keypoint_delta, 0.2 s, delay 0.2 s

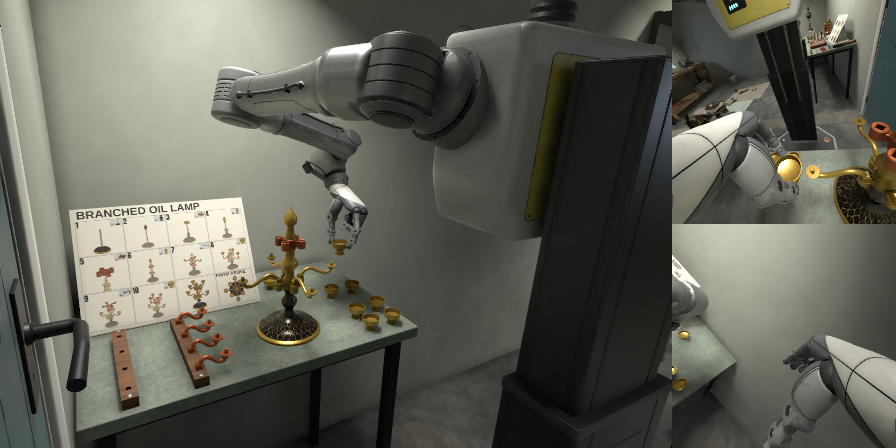R 249 55 1238, 6 100 3, -69 2 72, 104, tips 9 -10 133, 25 112 135, 7 113 135, -11 113 131. L 29 339 1000, -18 95 -24, -82 -1 57, 24, tips 14 -22 134, 16 -76 135, 7 -48 67, -11 -47 60. Base. Camera 543, 1 28 96, 100 -5 0

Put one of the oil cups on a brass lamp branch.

R500500500t500500500i500500500r500500500 L485502476510499490486498507t500489499i501510498m500500500r500501500 B500500500
